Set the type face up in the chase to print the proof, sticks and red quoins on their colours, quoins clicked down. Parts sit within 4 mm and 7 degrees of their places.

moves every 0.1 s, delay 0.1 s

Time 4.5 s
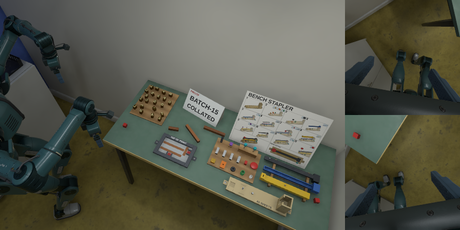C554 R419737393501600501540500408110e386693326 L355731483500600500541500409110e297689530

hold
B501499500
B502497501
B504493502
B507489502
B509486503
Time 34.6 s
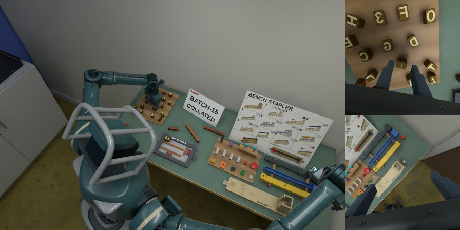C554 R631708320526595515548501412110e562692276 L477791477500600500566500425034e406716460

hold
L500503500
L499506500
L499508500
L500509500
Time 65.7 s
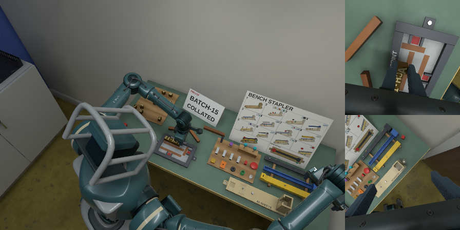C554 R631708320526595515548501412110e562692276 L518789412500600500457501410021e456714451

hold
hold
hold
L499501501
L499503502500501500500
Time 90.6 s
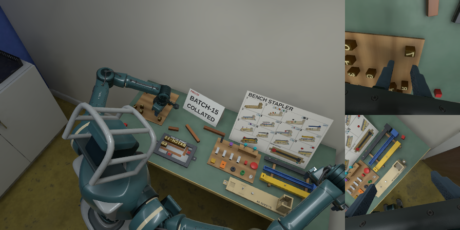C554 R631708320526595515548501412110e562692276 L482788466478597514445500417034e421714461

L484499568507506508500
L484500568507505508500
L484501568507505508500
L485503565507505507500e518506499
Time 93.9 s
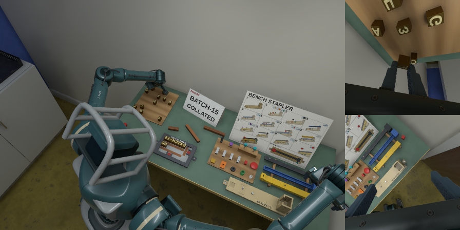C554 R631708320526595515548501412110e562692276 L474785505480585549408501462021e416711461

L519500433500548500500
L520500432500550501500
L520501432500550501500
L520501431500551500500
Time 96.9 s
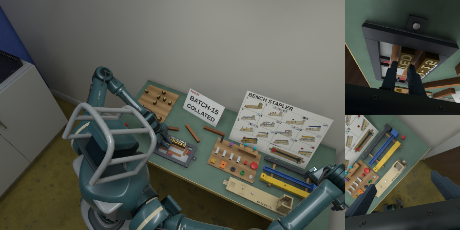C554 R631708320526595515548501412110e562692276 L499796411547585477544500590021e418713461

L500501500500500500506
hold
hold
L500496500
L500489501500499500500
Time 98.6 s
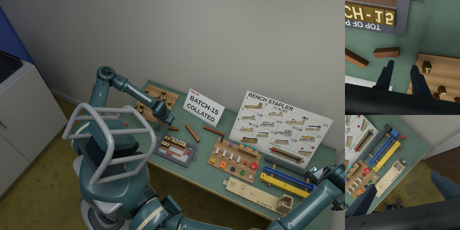C554 R631708320526595515548501412110e562692276 L496789450510596526406500534034e424712461

L497499543491444500500e505503500
L496500543491445498500e503505500
L496500543492445496500
L496499544493446494500
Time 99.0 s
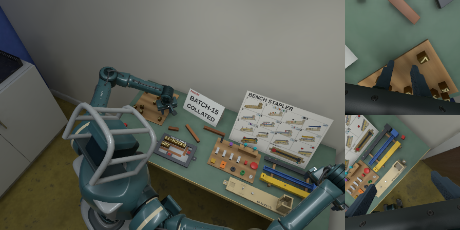C554 R631708320526595515548501412110e562692276 L495789466494599515407500464034e425712460

L496499544494445493500
L496500544495445493500e500507501
L497500543496445492500e499503500
L497500543499446491500
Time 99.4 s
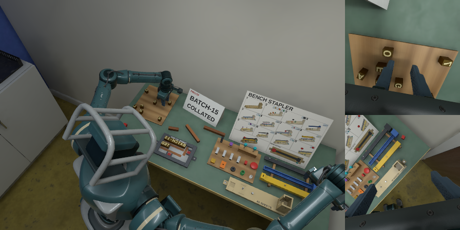C554 R631707320526595515548501412110e562692276 L493789486498600500471500404034e425716461

L496502543501446491500
L496502543502447491500
L497504537503453493500
L498504529503463495500e503502500
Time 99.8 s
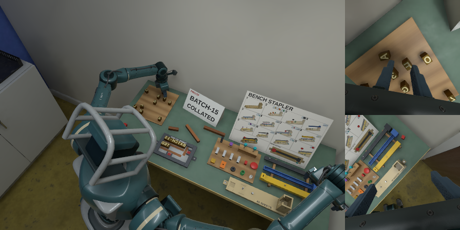C554 R631708320526595515548501412110e562692276 L491790504509599504545500411034e424719461

L499504518502476497500e504501500
L499502509501488498500e501500500
L500502503e499500500
hold
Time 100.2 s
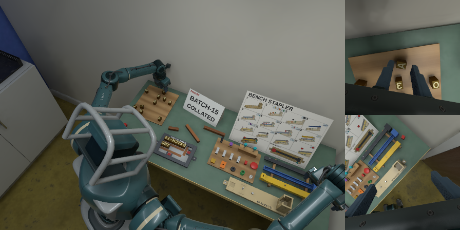C554 R631708320526595515548501412110e562692276 L491791510511599510570499428034e426719461

hold
hold
L500502499
L500505499
L500509500
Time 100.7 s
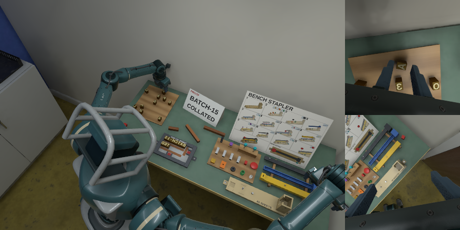C554 R631708320526595515548501412110e562692276 L491792510511599510570499428034e426720461

L500510500
L500510500
L500508500501500500466
hold
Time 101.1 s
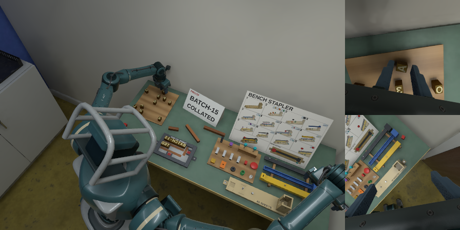C554 R631708320526595515548501412110e562692276 L491796510511599510570500428033e426722461

L500502500
hold
L500500500
L500494500
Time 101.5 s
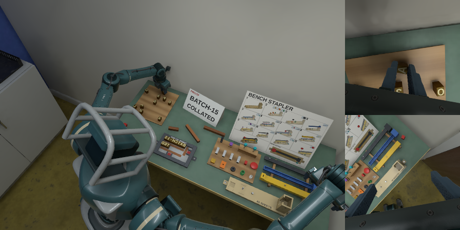C554 R631708320526595515548501412110e562692276 L491796510511599511570500428021e426722461

L500486498
L501477491500503500500
L502474481500507500500
L504481464500512500500e482484501
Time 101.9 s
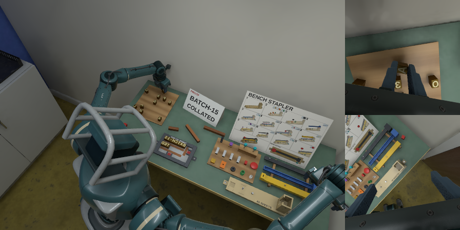C554 R631708320526595515548501412110e562692276 L491788507511599510566500425021e422718461

L506490448500517500500
L508497437499522500500
L509500432499524500500
L509501430500525501500
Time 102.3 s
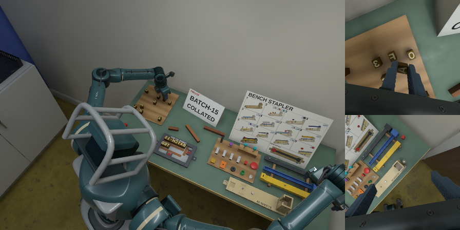C554 R631708320526595515548501412110e562692276 L494786483514599507542500409021e415714461

L509501430500525501500e501497500
L509500431499524500500e505496500
L509500430499524500500e510495500
L509501430500524500500e516497500
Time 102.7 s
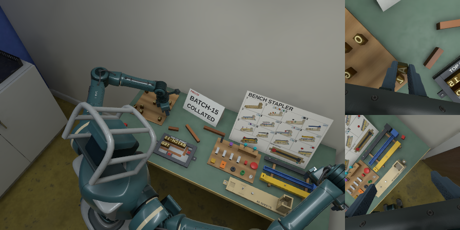C554 R631708320526595515548501412110e562692276 L497786457515599502513500401021e415713461

L509500431500524500500e524497499
L509502430499525500500e530498498
L509503433500524500500
L508506440500521500500
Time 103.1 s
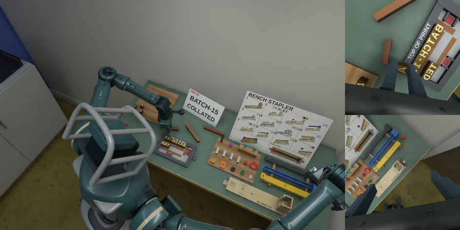C554 R631708320526595515548501412110e562692276 L502786425515599497473501404021e428712460

L506508451500517501500
L504507469499511500500
L502505483499506500500
L501502494
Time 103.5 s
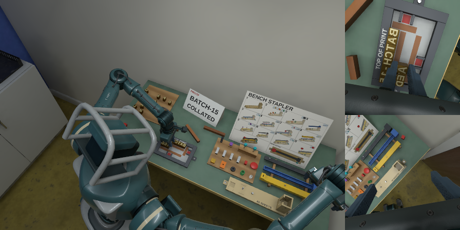C554 R631708320526595515548501412110e562692276 L503789410514599493457500410021e438714458

hold
hold
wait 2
L500501500
L500504500
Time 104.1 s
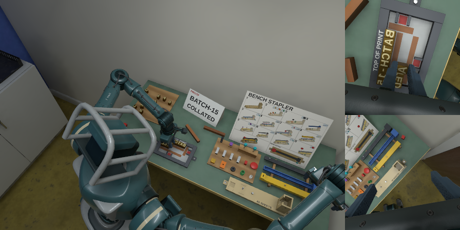C554 R631708320526595515548501412110e562692276 L504790409514599493456500410021e439714458

L499508500
L499511500
L498512501
L498512501
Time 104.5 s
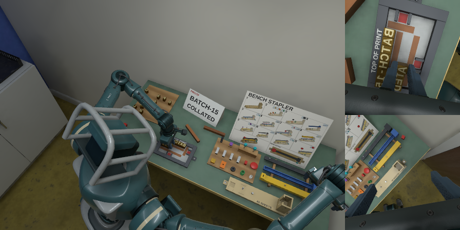C554 R631708320526595515548501412110e562692276 L503794410513599493456500410021e439716458

L498509501
L499506501e502499499
Le502497499
hold
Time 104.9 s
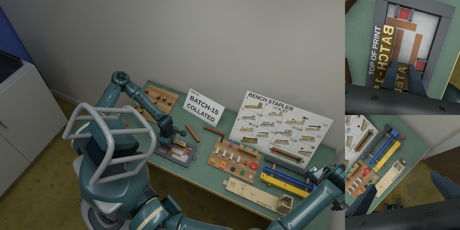C554 R631708320526595515548501412110e562692276 L503796410513599493456500410021e439717458

hold
hold
L500500500500500500510
L500500500500500500506
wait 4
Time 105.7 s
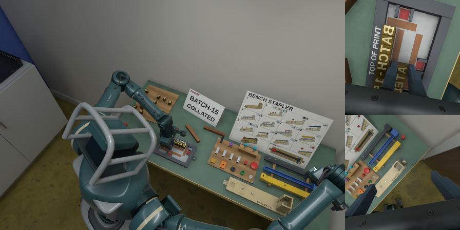C554 R631708320526595515548501412110e562692276 L503796410513599493456500410027e439717458

L499497500
L499490501500499500500
L496484507500494500500
L489482517501486501500
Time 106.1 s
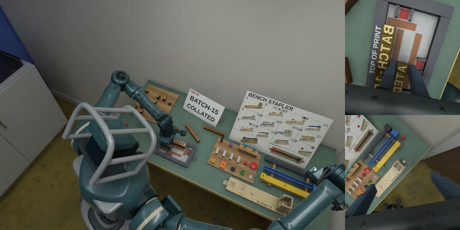C554 R631708320526595515548501412110e562692276 L502794410514599493458500409027e437715459

L480486530501476502503
L472492543500465502500
L467498553499458503500
L464501557499455504500e448500501
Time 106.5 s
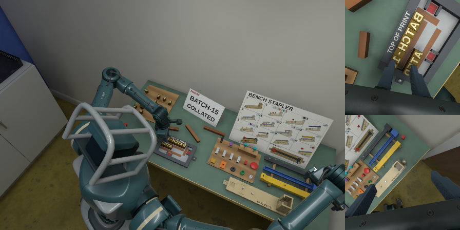C554 R631708320526595515548501412110e562692276 L495789422513599499488500401030e426713461

L463501558499453504500e452500497
L463500557499453504500e454502495
L463500558498453503500e458504493
L463500559497453503500
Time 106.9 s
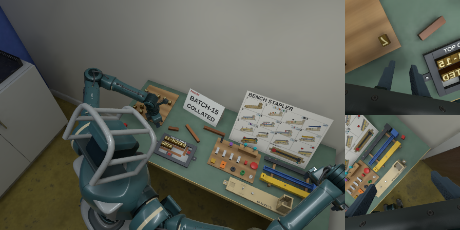C554 R631708320526595515548501412110e562692276 L478789449506600504560500420030e400715459

L463502558497454502500
L465503556497456502500
L469504548497462502500
L477505537498471501500
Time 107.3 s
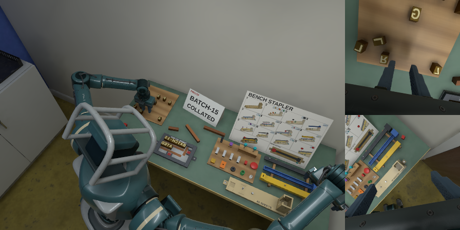C554 R631708320526595515548501412110e562692276 L462790473501600501596499473030e390717456

L486505523499481500500
L494503511500491500500
L498501503
hold
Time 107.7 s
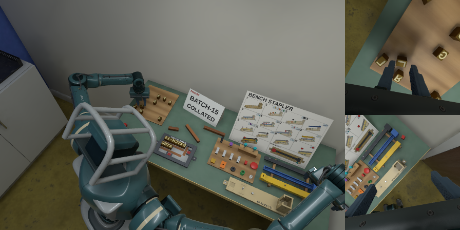C554 R631708320526595515548501412110e562692276 L457791481500600499600500497030e388718455

hold
L500502501500501500500
L500505502500502500500
L500508501
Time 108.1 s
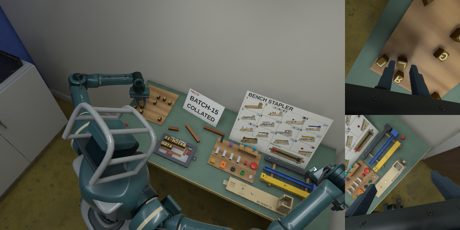C554 R631708320526595515548501412110e562692276 L457792482500600500600500495030e388718455

L499509501
L500508500
L500507500
L500505500
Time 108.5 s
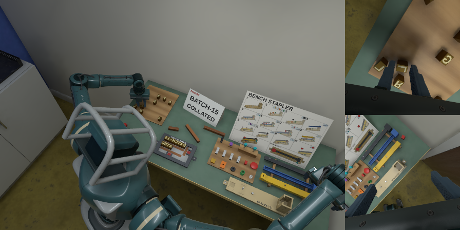C554 R631708320526595515548501412110e562692276 L457795482500600500600500495030e389718455

L500502500500500500470
L500500500
L500500500
hold
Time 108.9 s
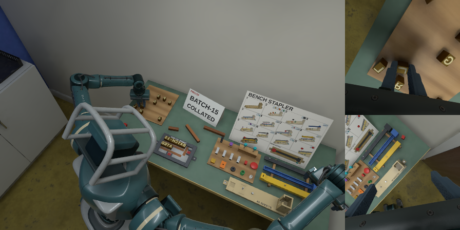C554 R631708320526595515548501412110e562692276 L457796482500600500600500495021e389719456

L500499500
L500493500
L501486499500501500500
L504478493500505500500e499493499
L510474484500512500500e502492500
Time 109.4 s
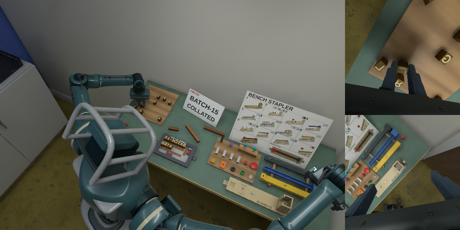C554 R631708320526595515548501412110e562692276 L457794481500600500600500494021e389718455

L520480470501523500500e509493503
L529490458501532500500e518495506
L535497449500539500500e527495509
L538499444500543500500e535495510
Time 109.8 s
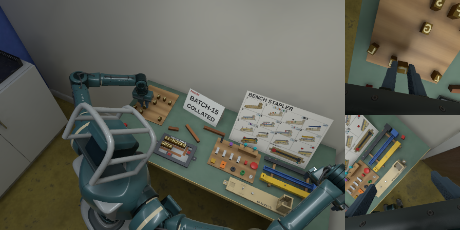C554 R631708320526595515548501412110e562692276 L466786468500600501591500459021e395715457

L539500443500544500500e542492509
L539500442500544500500
L538500443500543500500
L538499443500543500500
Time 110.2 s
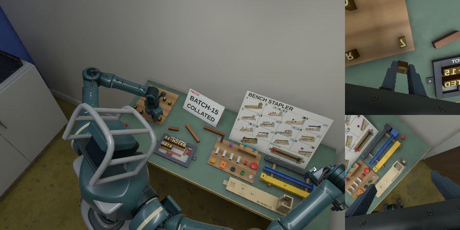C554 R631708320526595515548501412110e562693276 L481786447500600501555501417021e408712460

L539501443500544500500
L539503444500543500500e564497491
L536506448499540500500e560499487
L530508455499534500500
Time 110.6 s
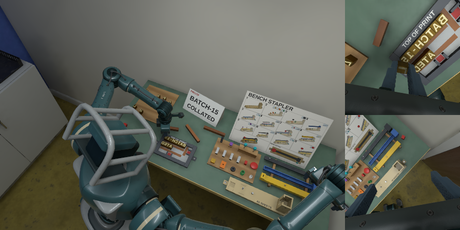C554 R631708320526595515548500412110e562692276 L499787420500600501487501401021e440711458

L521508468500524500500
L514506481500515499500
L506503493500507499500
L502501498
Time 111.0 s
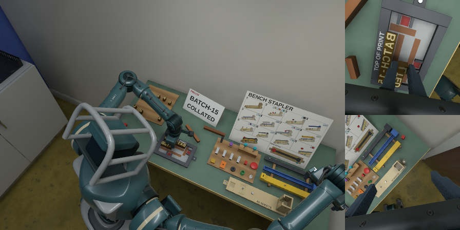C554 R631708320526595515548501412110e562692276 L507790408500600500457500410021e450713454

L500500500
hold
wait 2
L499502501
L498504501
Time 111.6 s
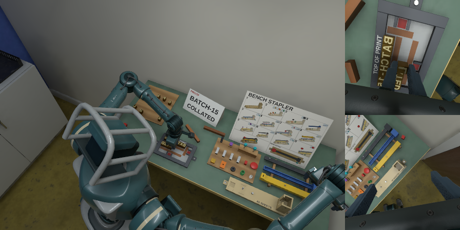C554 R631708320526595515548501412110e562692276 L507790408500600500456500410021e450713454

L498508500
L499511500
L499513500
L498512501
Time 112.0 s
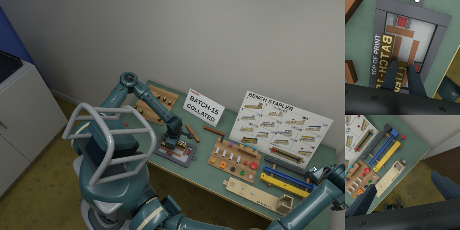C554 R631708320526595515548501412110e562692276 L506794408500600500457500410021e451716454

L498509501
L499505501
hold
L500501500
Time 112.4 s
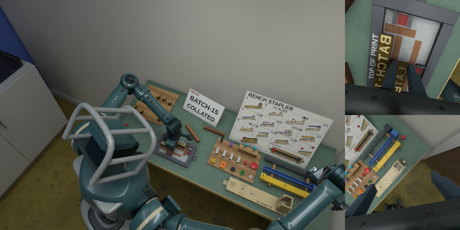C554 R631708320526595515548501412110e562692276 L506797408500600500456500410021e450717454

hold
hold
L499501500500500500510
L499501500500500500506
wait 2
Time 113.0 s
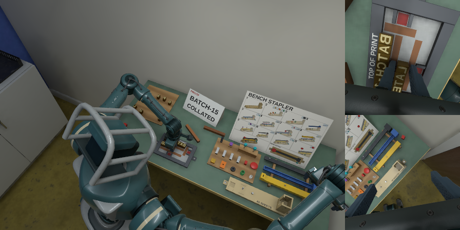C554 R631708320526595515548501412110e562692276 L506797408500600500457500410027e450717454

L500496500
L499489501
L494483507500501500507
L486481517500502500500e476486509
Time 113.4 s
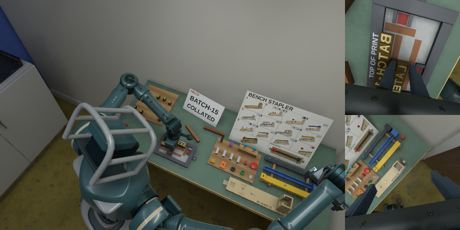C554 R631708320526595515548501412110e562692276 L505795408500600500457500410027e450716454

L475484530500503500500e461488513
L466492542500504500500e448493514
L459498550500505500500e437498512
L456501552500505500500e433502507
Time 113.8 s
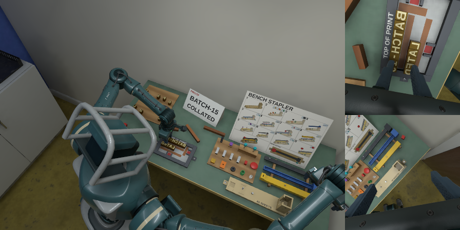C554 R631708320526595515548501412110e562692276 L494789423501600500452500412034e428712460

L455500553500506500500e433504501
L456500553500506501500e438505496
L456500553500505501500e442506491
L456501554501505500500e445507487
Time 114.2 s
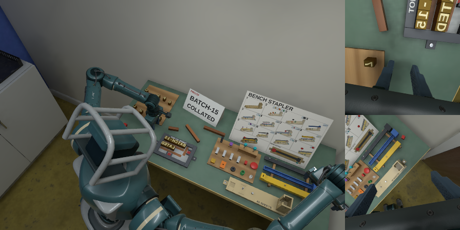C554 R631708320526595515548501412110e562692276 L475789445500600499445500416034e401714459

L455501554501506500500e450508485
L456501554500506500500e460509485
L459503550500505501500e470506486
L465506543501505501500e479505490
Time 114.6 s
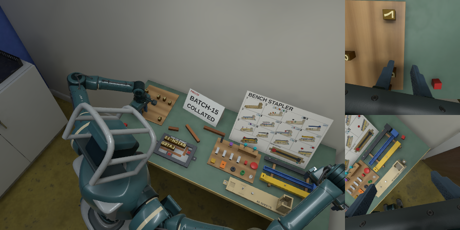C554 R631707320526595515548501412110e562692276 L456789468501600499439500421034e383717453

L475505531501504500500
L485504519
L493502508
L498501503
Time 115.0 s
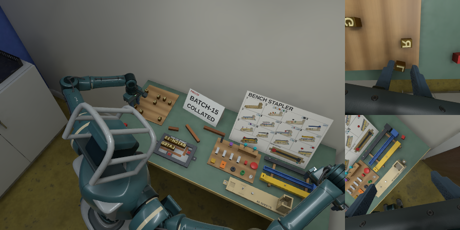C554 R631708320526595515548501412110e562692276 L447791478501600500436500423034e379718451

hold
hold
hold
L500502501
L500505502500499500500
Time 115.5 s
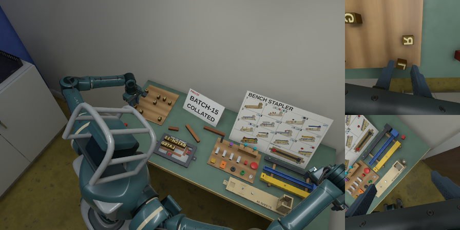C554 R631708320526595515548501412110e562692276 L447792479500600500436500423034e379719450

L499507501
L500508500
L500508500
L500507501
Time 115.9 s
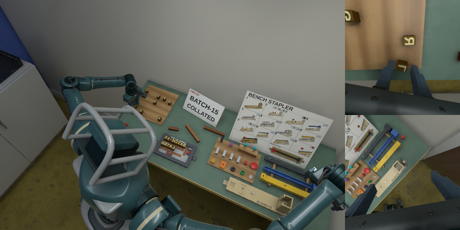C554 R631708320526595515548501412110e562692276 L446795480500600500436500423034e380719451

L500504501
L500502500500500500466
hold
hold
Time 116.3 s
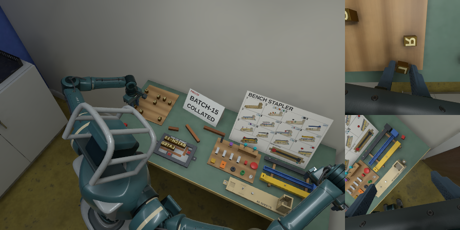C554 R631708320526595515548501412110e562692276 L446796480500600500436500423022e380719451

hold
L500499500
L500493500
L501486499
L506478493
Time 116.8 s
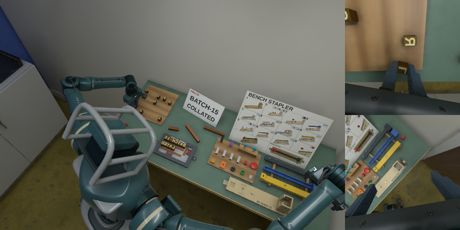C554 R631708320526595515548501412110e562692276 L446794480500600500436500423021e379719451

L512474485500499500500
L523480473500497500500
L534490462500496500500
L541498453500496501500e530490514
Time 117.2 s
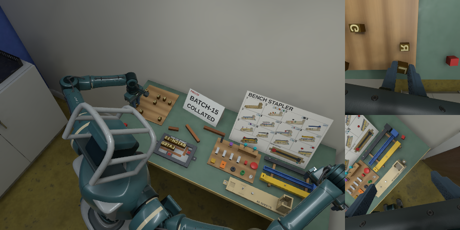C554 R631708320526595515548501412110e562692276 L453786472501600500439501421021e383717453

L544500449499495500500e540488516
L545499448499495500500
L546499447499495500500
L546500447500495500500
